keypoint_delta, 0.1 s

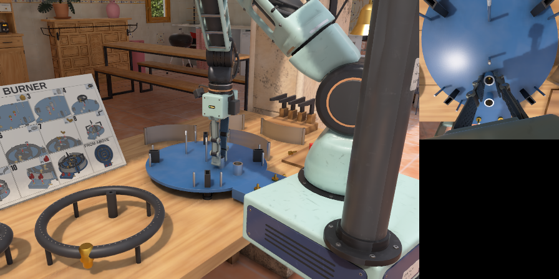R 28 394 948, 0 100 0, 48 0 88, 26. Base. Camera 462, 0 34 94, 100 0 0

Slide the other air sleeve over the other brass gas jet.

R500501500494500489506500511 B500500500
